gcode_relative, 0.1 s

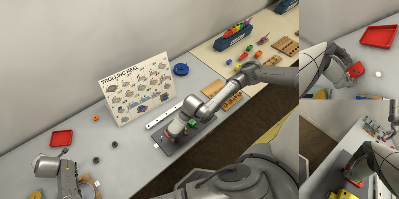R 390 80 43, -3 -1 -100, -5 100 -1, 0, tips 17 38 134, 18 61 135, 7 49 68, -11 47 60. L 655 655 35, 0 0 -100, -89 -46 0, 48, tips 13 -19 134, 26 -83 136, 7 -83 135, -11 -44 71. Base. Camera 157 421 952, 47 -35 -81, -60 -80 -1

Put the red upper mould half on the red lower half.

T1 G91 G1 X0.7 Y0.2 Z-1.9 A0.1 B0.6 C-0.3 S0.6
T2 G91 G1 X0.0 Y0.0 Z-6.2 A0.0 B0.0 C0.0 S38.7
